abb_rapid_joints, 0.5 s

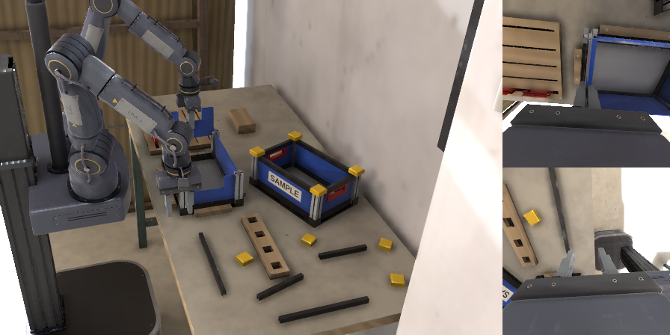R joints 18 -5 -20 120 -21 54 63, 260 -423 147, 0 1 -100, -100 0 0, 45. L joints -53 35 -32 105 -1 52 24, 407 50 136, 2 0 -100, -1 -100 0, 3. Torso joints 504. Base. Camera 6 -1636 1086, 29 79 -54, 95 -32 4
T_ROB_R: MoveAbsJ [17.8,-4.5,-20.1,119.6,-21.3,54.2,63.0], vmax, fine, tool0;
T_ROB_R: g_MoveTo 44.7;
T_ROB_L: MoveAbsJ [-52.9,34.7,-32.5,105.3,-1.2,51.9,24.3], vmax, fine, tool0;
T_ROB_L: g_MoveTo 2.9;
Set_torso [503.6];
Set_base [0.0,0.0,0.0];

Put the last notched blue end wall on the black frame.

T_ROB_L: MoveAbsJ [-51.0,37.2,-31.5,106.2,-0.3,48.9,23.4], vmax, fine, tool0;
T_ROB_L: g_MoveTo 0.2;
Set_base [-0.1,-0.1,0.0];
